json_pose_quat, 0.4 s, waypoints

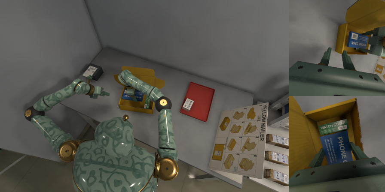R 590 4 107, 0 -25 -97, -100 0 0, 79. L 529 208 167, 33 -42 -85, -8 -90 42, 35. Base. Camera 57 -181 1029, 50 12 -86, 17 -98 -4
{"right": {"position": [0.590, 0.004, 0.107], "rotation": [0.089, 0.701, -0.702, 0.088], "gripper": 0.079}, "left": {"position": [0.529, 0.208, 0.167], "rotation": [0.219, 0.961, -0.001, 0.171], "gripper": 0.035}, "base": [0.000, 0.000, 0.000]}

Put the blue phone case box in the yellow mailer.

{"right": {"position": [0.590, 0.004, 0.041], "rotation": [0.086, 0.702, -0.702, 0.089], "gripper": 0.077}, "left": {"position": [0.529, 0.208, 0.166], "rotation": [0.215, 0.961, 0.000, 0.172]}}
